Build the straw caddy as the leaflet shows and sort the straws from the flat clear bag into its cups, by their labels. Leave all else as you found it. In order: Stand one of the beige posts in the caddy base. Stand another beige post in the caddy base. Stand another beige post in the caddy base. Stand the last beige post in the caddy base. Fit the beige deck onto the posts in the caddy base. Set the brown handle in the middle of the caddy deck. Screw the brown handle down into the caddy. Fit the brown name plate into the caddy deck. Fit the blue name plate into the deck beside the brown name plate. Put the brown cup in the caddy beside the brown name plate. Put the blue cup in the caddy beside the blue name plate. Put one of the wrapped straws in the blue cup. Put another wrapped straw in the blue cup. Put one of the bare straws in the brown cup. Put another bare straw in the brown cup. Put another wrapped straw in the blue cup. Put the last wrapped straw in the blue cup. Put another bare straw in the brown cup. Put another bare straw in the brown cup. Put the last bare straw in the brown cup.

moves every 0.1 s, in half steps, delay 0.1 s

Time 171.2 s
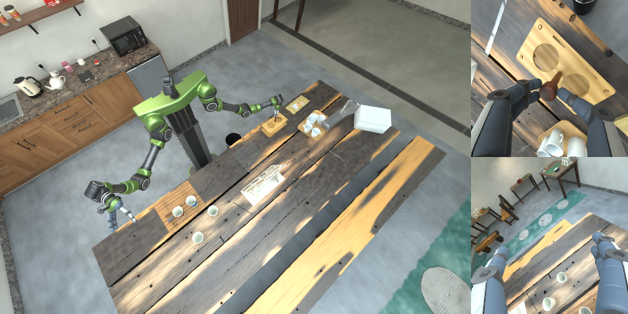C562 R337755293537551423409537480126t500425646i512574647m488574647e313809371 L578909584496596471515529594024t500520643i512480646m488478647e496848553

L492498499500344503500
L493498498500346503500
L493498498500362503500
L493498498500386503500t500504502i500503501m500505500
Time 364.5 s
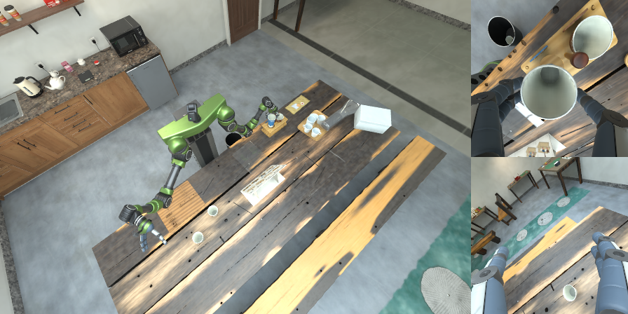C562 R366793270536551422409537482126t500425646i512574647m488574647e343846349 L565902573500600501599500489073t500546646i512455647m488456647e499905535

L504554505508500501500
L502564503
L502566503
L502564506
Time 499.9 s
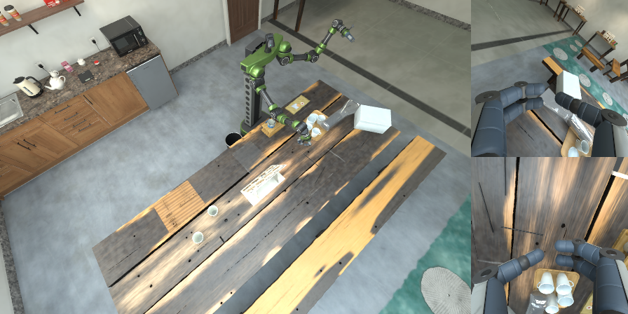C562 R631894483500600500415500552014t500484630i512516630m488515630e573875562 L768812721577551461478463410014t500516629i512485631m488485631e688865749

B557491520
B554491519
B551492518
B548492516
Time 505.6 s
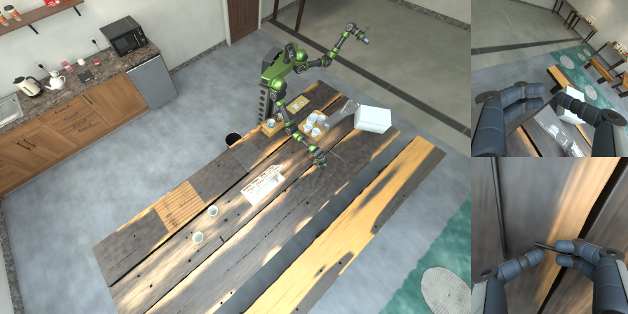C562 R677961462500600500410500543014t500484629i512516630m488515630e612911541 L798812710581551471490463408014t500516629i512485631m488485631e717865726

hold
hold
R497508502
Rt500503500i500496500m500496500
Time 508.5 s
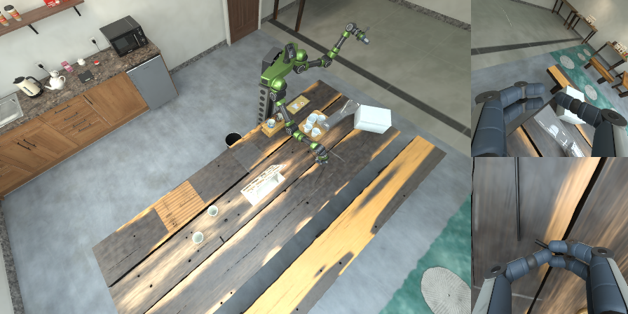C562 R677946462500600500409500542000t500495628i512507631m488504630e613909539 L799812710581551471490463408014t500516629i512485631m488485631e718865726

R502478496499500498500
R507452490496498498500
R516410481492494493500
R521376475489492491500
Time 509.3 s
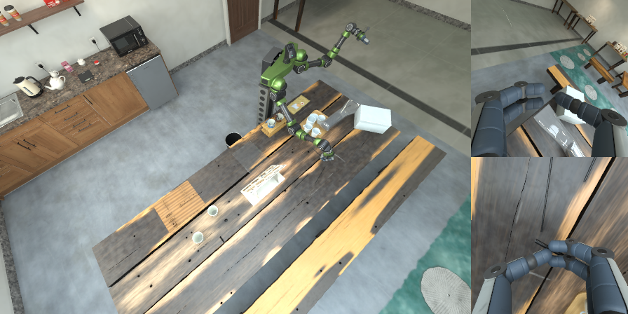C562 R682919457507599491407510536000t500495628i512507631m488504630e616902534 L798812710581551471490463408014t500516629i512485631m488485631e717865726

R523334473479490485500
R521334475477490485500
R519334476475490483500
R519334479475490483500
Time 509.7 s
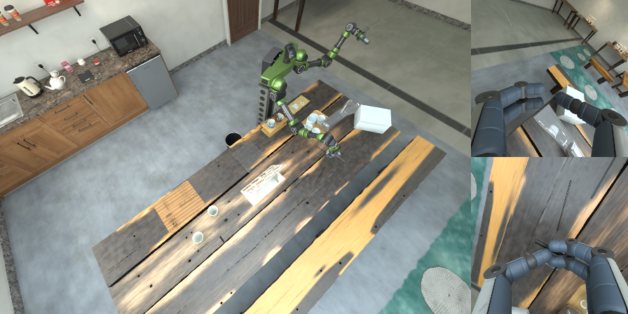C562 R686896453515597482407520530000t500495628i512507631m488504630e620891528 L799812710581551471490463408014t500516629i512485631m488485631e717865726

R517336480475492483500
R516346481475492483500
R512374486479494485500
R507408490485496489500
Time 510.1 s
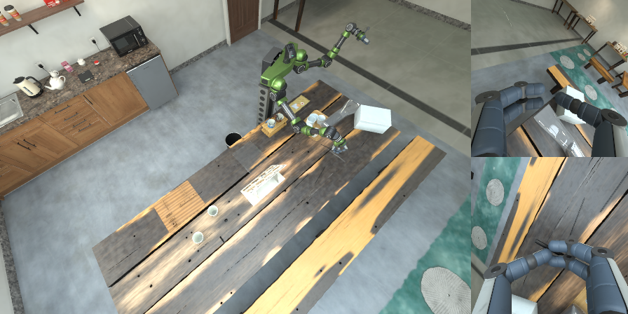C562 R690870449524592470408532522000t500495628i512507631m488504630e623880523 L798812710581551471490463408014t500516629i512485631m488485631e717865726

R502448493491498494500
R499474496
hold
hold
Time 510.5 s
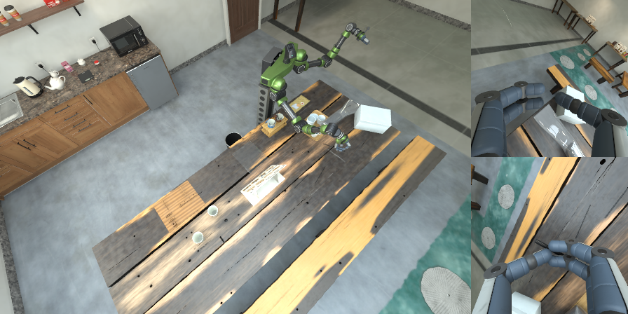C562 R691858447529589464409537518000t500495628i512507631m488504630e624875522 L798812710581551471490463408014t500516629i512485631m488485631e717865726

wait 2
B497503498
B491509495
B484515492
B478522489
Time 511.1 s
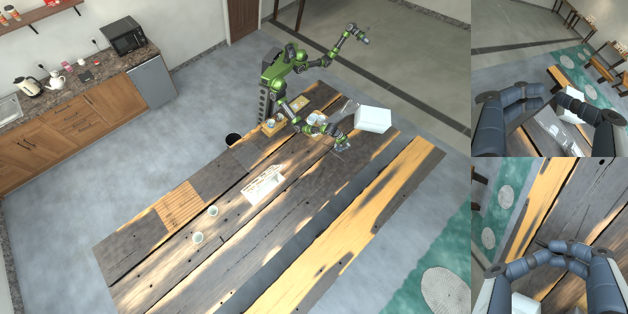C562 R690859448529589464409537518000t500495628i512507631m488504630e622875523 L799812709581551470489464407014t500516629i512485631m488485631e717865728

B472528486
B466534482
B461538480
R500498503 B458542477
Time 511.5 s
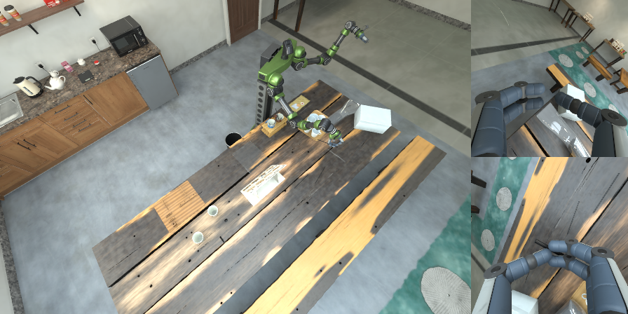C562 R678858460527589463410537522000t500495628i512507631m488504630e614875537 L797811717580551467486463408014t500516629i512485631m488485631e717865738

B455546476
B452549474
B449551473
B448552472
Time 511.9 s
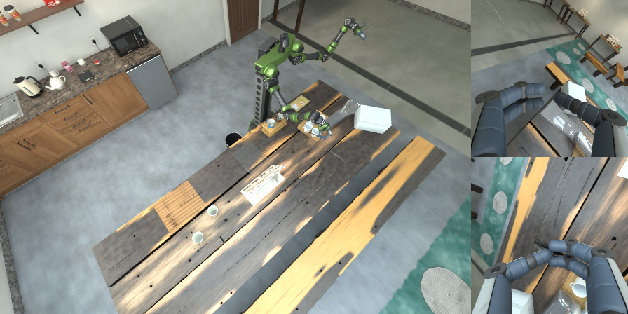C562 R660858479525589461411537528000t500495628i512507631m488504630e601875561 L796812728577551462479463409014t500516629i512485631m488485631e718865754

B448553473
B448552473
B450551474
B452548475
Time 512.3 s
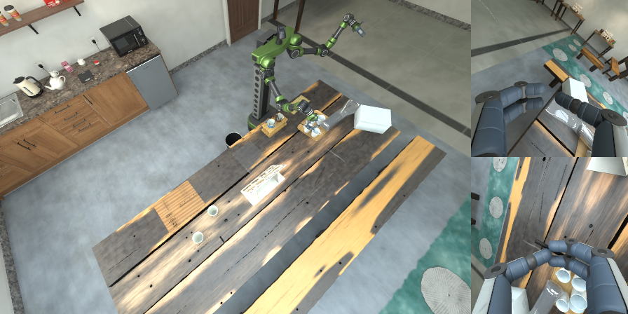C562 R640858505522589459414537535000t500495628i512507631m488504630e588875590 L796812742574551456472463411014t500516629i512485631m488485631e720865773

B456545476
B459541478
B464537481
B468531483
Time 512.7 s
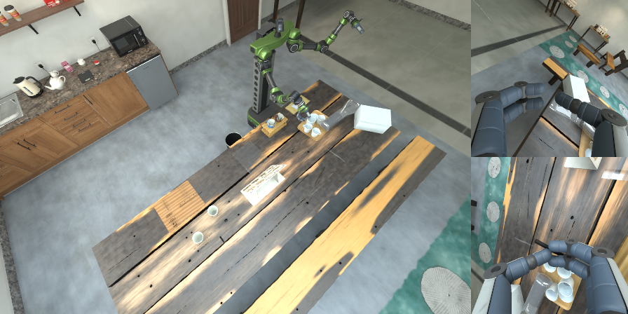C562 R625858527519589457417537541000t500495628i512507631m488504630e579875617 L797812753570551451466463413014t500516629i512485631m488485631e723865790

B474525486
B480519490
B487513493
B494507496
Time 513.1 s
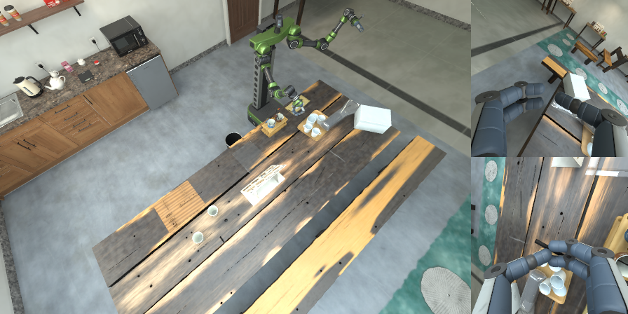C562 R617858541517589457418537544000t500495628i512507631m488504630e574875632 L797812760569551448463463415014t500516629i512485631m488485631e725865799

hold
hold
hold
hold
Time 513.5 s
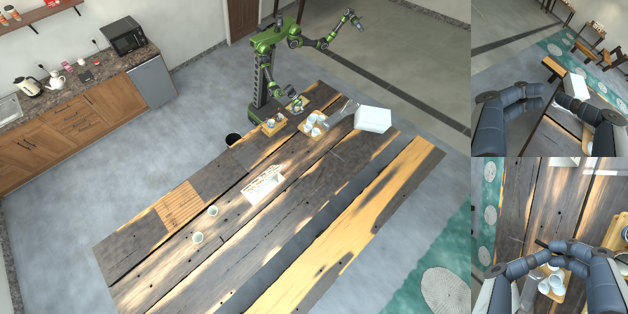C562 R616858543516589457419537545000t500495628i512507631m488504630e574875635 L798812760568551448462463415014t500516629i512485631m488485631e726865801

hold
hold
hold
hold
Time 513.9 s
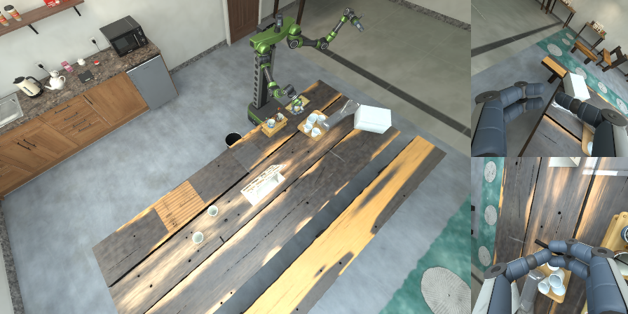C562 R616858543516589457419537545000t500495628i512507631m488504630e574875635 L798812761568551448462463415014t500516629i512485631m488485631e725865801

hold
hold
hold
R496504508493498498500
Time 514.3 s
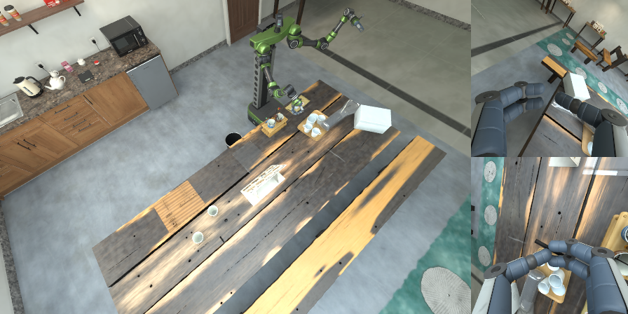C562 R616858543516589457419537545000t500495628i512507631m488504630e574875635 L798812761568551448462463415014t500516629i512485631m488485631e725865801

R493510515486496495500
R490522530473494490500
R486530545462492486500
R482538560453490483500
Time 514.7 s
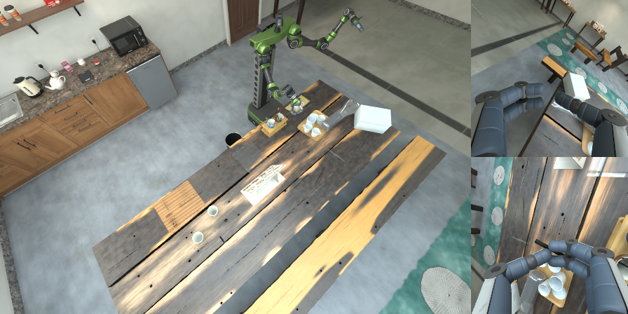C562 R615860546520584449419543539000t500495628i512507631m488504630e573881637 L798812761568551448462463415014t500516629i512485631m488485631e725865801

R477542574445490483500
R471548588442488485500
R465552605443490490500
R459552617446492495500
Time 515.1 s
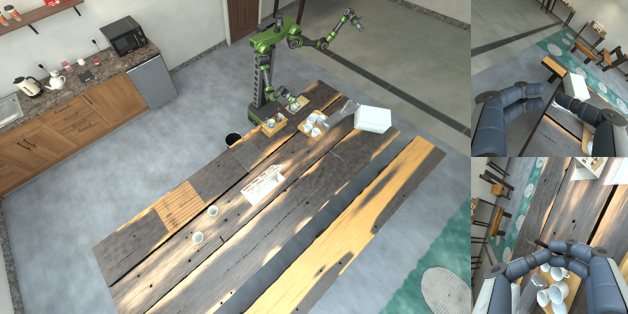C562 R613865555529566431421558522000t500495628i512507631m488504630e568905650 L798812761568551448462463415014t500516629i512485631m488485631e725865801

R455550622450494497500
R457544613456496497500
R460538598464498499500
R468526575473498500500
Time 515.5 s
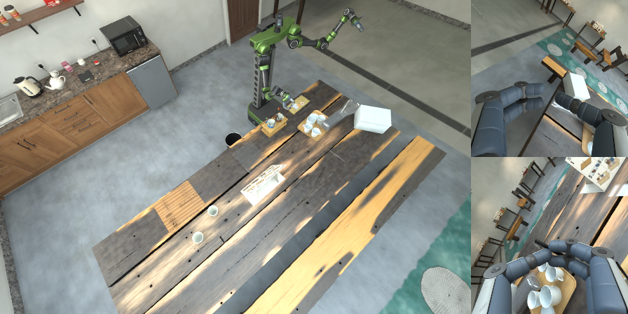C562 R606873575534541415422563500000t500495628i512507631m488504630e560926674 L798812761568551448462463415014t500516629i512485631m488485631e725865801

R478518551483500500500
R486510528
hold
Rt500503498i500495497m500499499
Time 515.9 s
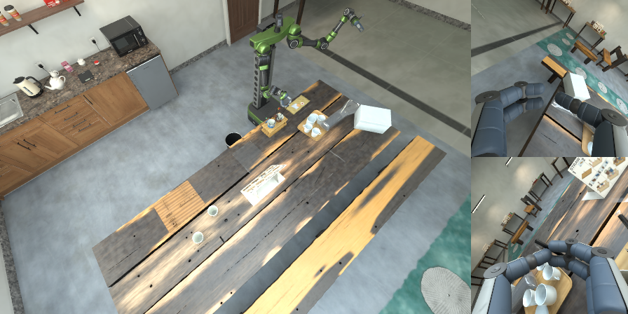C562 R603876584534533412422563493000t500495628i512507631m488504630e556933688 L798812761568551448462463415014t500516629i512485631m488485631e725865801

hold
hold
R497516502t500502499i500496498
R494536502
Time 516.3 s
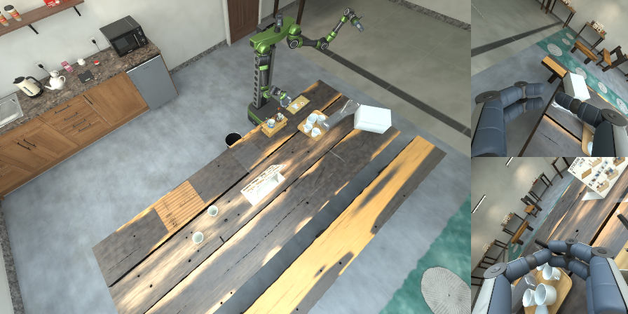C562 R603876584534532412422563493000t500495628i512507631m488504629e556933688 L798812761568551448462463415014t500516629i512485631m488485631e725865801

R491570504
R488594507498500501500
R484614509
R483618510
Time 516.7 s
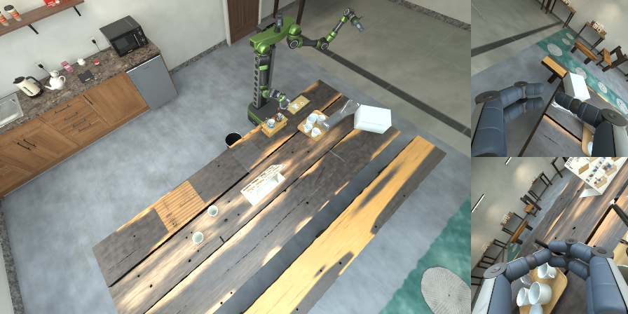C562 R602885584534533412422562493000t500495628i512507631m488504629e554935695 L798812761568551448462463415014t500516629i512485631m488485631e725865801

R481608509
R485588506
R489564505
R492542503
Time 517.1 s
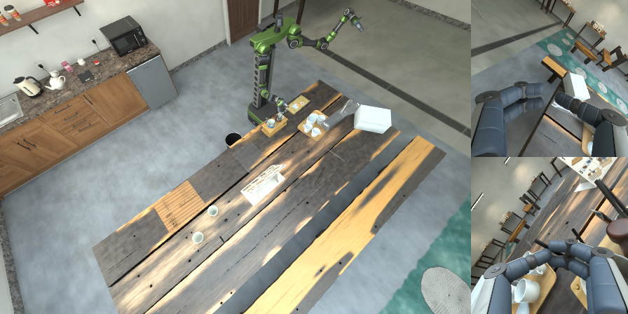C562 R600904586534532411422562493000t500495628i512507631m488504629e551938707 L798812761568551448462463415014t500516629i512485631m488485631e725865801

R495524504t500499500i500499499m500502501
Rt500493501i500504499m500507501
Rt500490501i500507499m500510501
R497500500t500491501i500508500m500509501
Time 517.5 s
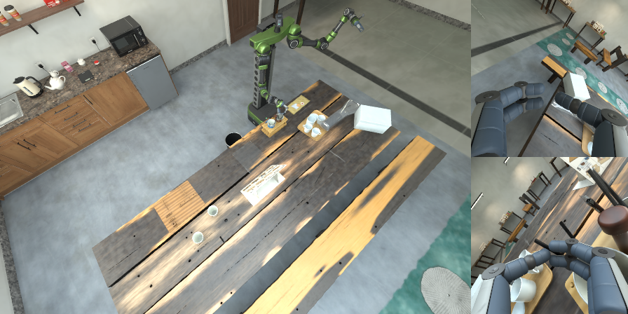C562 R599908586533532411422562493000t500493628i512508631m488506630e550938711 L798812761568551448462463415014t500516629i512485631m488485631e726865801

Ri500505500
hold
hold
hold
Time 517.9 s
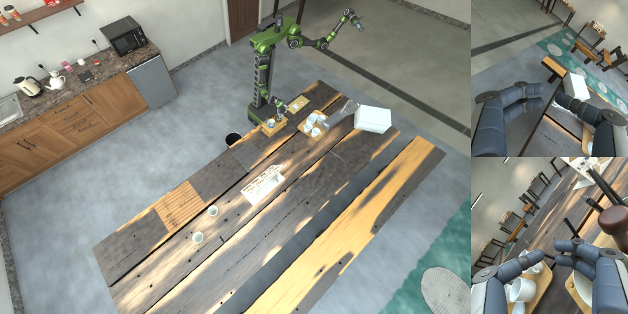C562 R599908586533532411422562493014t500484630i512515630m488515631e551938711 L798812761568551448462463415014t500516629i512485631m488485631e725865801

hold
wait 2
R500484503
R502464503
R506436505496498505500
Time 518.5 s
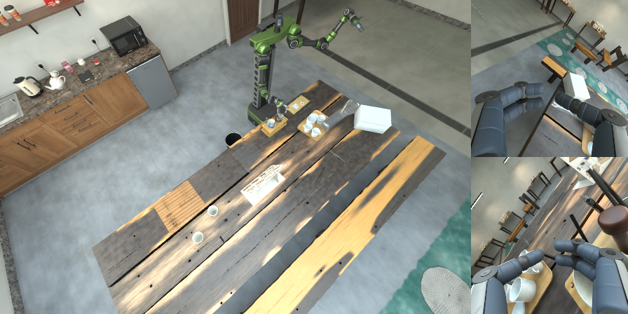C562 R599908586533532411422562493014t500484630i512515630m488515631e551938710 L798812761568551448462463415014t500516629i512485631m488485631e725865801

R508418504492496516500
R506422498477490539500
R505436489462484563500
R500454473449478579500
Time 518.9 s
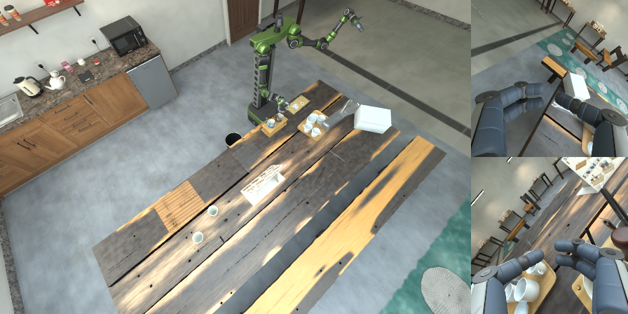C562 R601897587533531411417555489014t500484630i512515630m488515631e552937704 L798812761568551448462463415014t500516629i512485631m488485631e725865801

R498462457444476586500
R497466435442474587500
R497470421442472587500
R494474408444470586500
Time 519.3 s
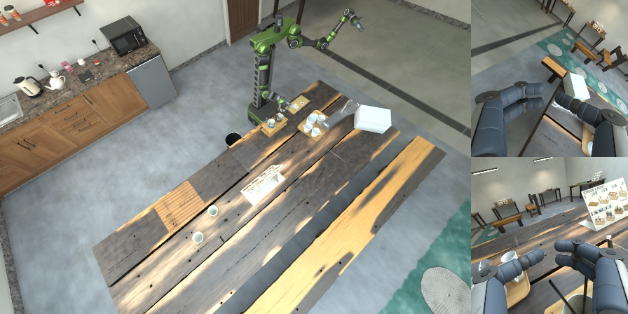C562 R601890581532519407405507469014t500484630i512515630m488515631e554935693 L798812761568551448462463415014t500516629i512485631m488485631e725865801

R491476400445468587500
R487482398449466589500
R486486399452464590500
R481492403457460591500
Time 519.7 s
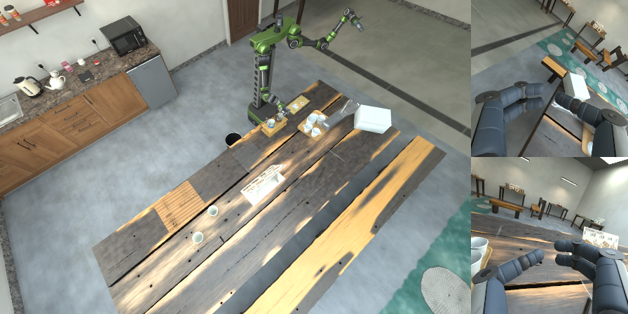C562 R601886565542508409422452460014t500484630i512515630m488515631e554927675 L798812761568551448462463415014t500516629i512485631m488485631e725865801

R477496408460458591500
R473500413463454592500
R470506418465452590500
R466510423466446589500
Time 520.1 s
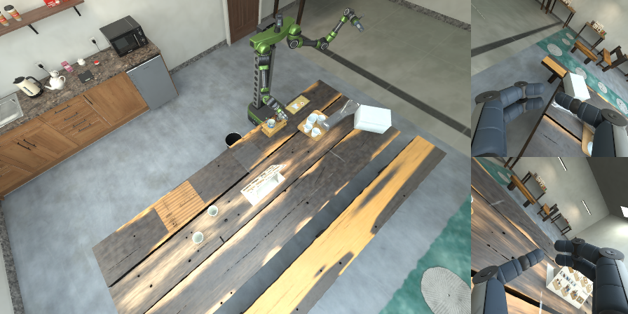C562 R598885551555511417460417462014t500484630i512515630m488515631e554915658 L798812761568551448462463415014t500516629i512485631m488485631e725865801

R461516427469444587500
R458520432472440587500
R456524436475440588500
R452526441478440588500
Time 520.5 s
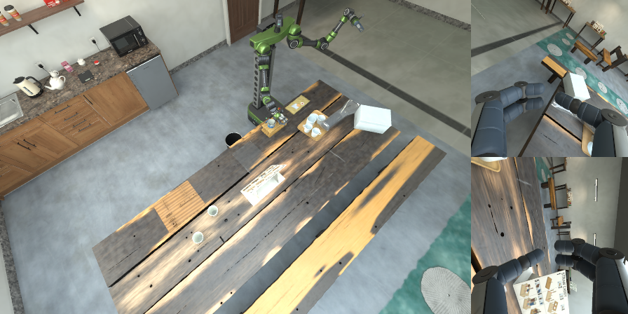C562 R593888538569530434521405478014t500484630i512515630m488515631e553900644 L798812761568551448462463415014t500516629i512485631m488485631e725865801

R450528445479440587500
R449530448481440589500
R451530449481438589500
R453530453482438587500
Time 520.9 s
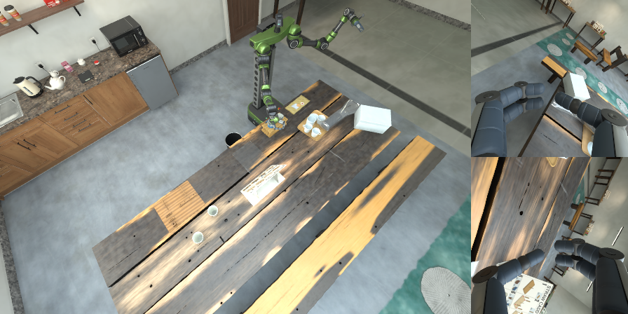C562 R585894528567557453566425504014t500484630i512515630m488515631e554883634 L798812761568551448462463415014t500516629i512485631m488485631e725865801

R457528457483442582500
R465522469487452567500
R475516479490464547500
R485508489493480528500
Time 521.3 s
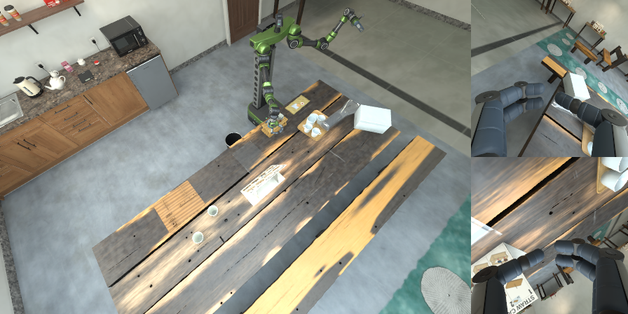C562 R577899522549581467586462535014t500484630i512515630m488515631e557869630 L798812761568551448462463415014t500516629i512485631m488485631e725865801

hold
hold
hold
R500500503500500500500
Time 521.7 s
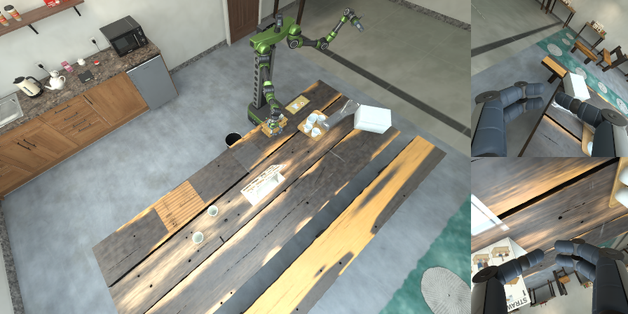C562 R575900520542585469586474543014t500484630i512515630m488515631e558867629 L797812761568551448462463415014t500516629i512485631m488485631e725865801

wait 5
R500498503
hold
hold
R498498504 B501498501
B505494506
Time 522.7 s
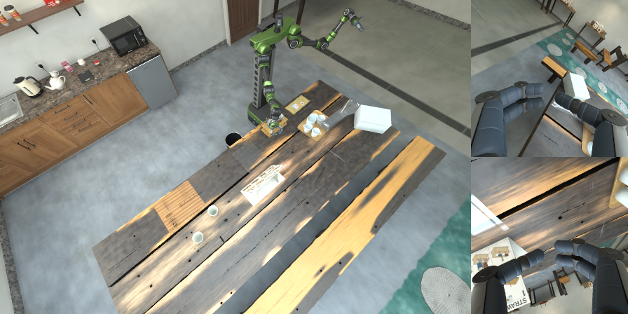C562 R576900520542585469586474543014t500484630i512515630m488515631e558867629 L798812761568551448462463415014t500516629i512485631m488485631e725865801

B510487512
B516479519
B522472525
B528466532
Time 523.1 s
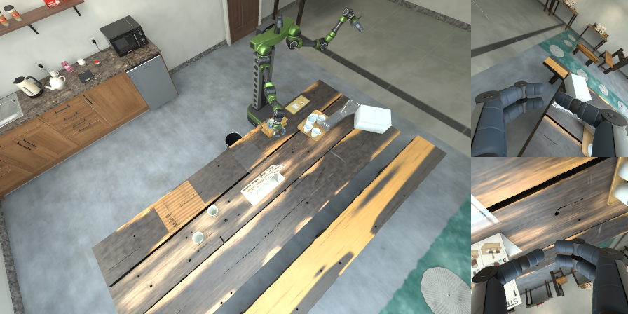C562 R584900513543585470584474547014t500484630i512515630m488515631e561867623 L796812763570551450466463414014t500516629i512485631m488485631e723865799

B532460537
B536455541
B540451545
B543448549
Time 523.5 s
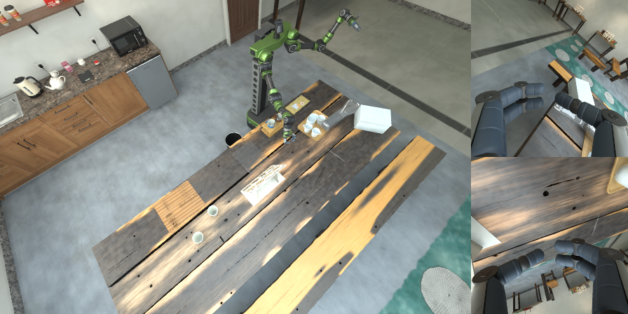C562 R604900496545585475580474555014t500484630i512515630m488515631e572867602 L792812764574551457474463411014t500516629i512485631m488485631e715865794

B545446552
B547444553
B548443553
B547443553
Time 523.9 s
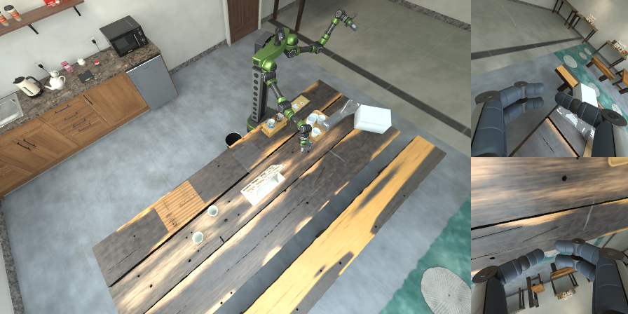C562 R644900472549585483570474567014t500484630i512515630m488515631e592867574 L785812767580551470489463408014t500516629i512485631m488485631e706865785

B546445552
B545447551
B542450548
B539453544
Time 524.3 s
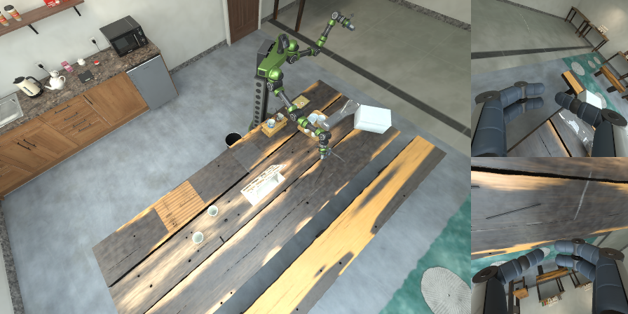C562 R682900455551585490559474576014t500484630i512515630m488515631e617867549 L778811768584551482503463407014t500516629i512485631m488485631e697865775

B535457540
B530462535
B525468529
B520475523
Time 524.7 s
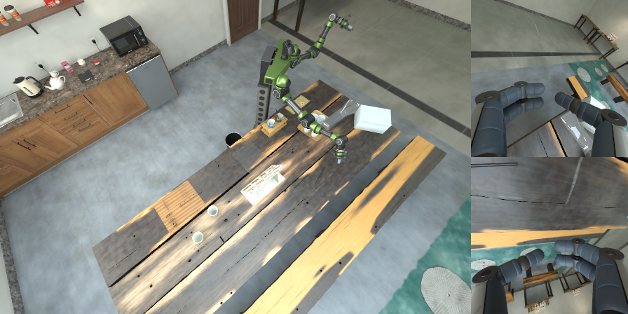C562 R713901447552586496550474582014t500484630i512515630m488515631e638867532 L774812768586551492513464408014t500516629i512485631m488485631e692865766

B514482517
B508489510
hold
hold
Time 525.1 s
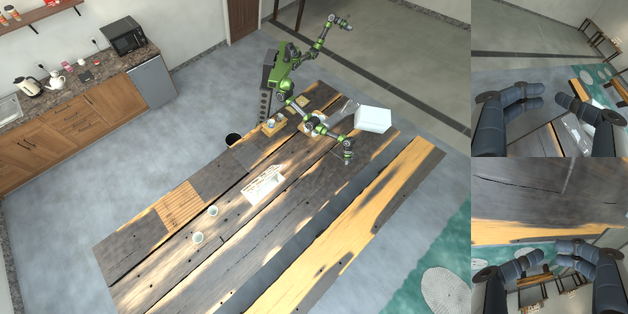C562 R724901445552586498547474584014t500484630i512515630m488515631e648867525 L772812768586551495517464408014t500516629i512485631m488485631e689865762

hold
hold
hold
hold
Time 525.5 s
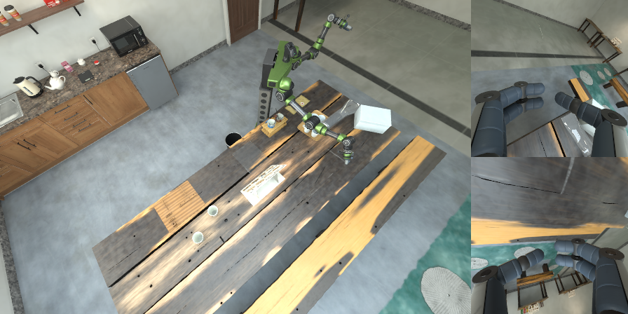C562 R724900445552585498547474585014t500484630i512515630m488515631e648867525 L772812769586551495517463409014t500516629i512485631m488485631e689865762

hold
hold
hold
hold
